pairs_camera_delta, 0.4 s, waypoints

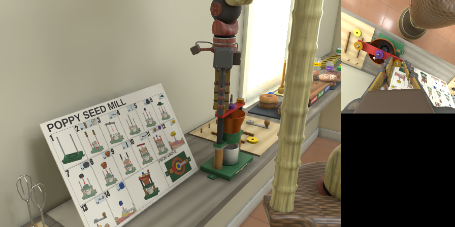R 150 -22 971, 1 93 36, -17 36 -92, 33. Base. Camera 564, -1 -93 -36

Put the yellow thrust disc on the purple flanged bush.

position x=+7 y=-59 z=-15 rotation rx=+0.3 ry=-0.2 rz=+0.0 grip=+25 | base forward=+0 left=+0 turn_left=+0.0
